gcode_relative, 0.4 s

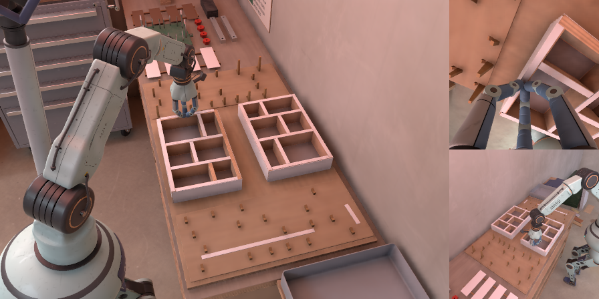R 348 463 82, 0 5 -100, -1 -100 -5, 2, tips 0 -10 147, 6 6 146, -7 6 146. Base. Camera 197 -683 1079, 17 67 -72, 97 -25 0

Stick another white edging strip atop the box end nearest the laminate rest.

G91 G1 X-0.3 Y-0.2 Z5.1 A0.0 B0.0 C0.0 S0.0
M100 (thumb) 0.0 -1.4 0.8
M100 (index) 1.2 0.5 0.6
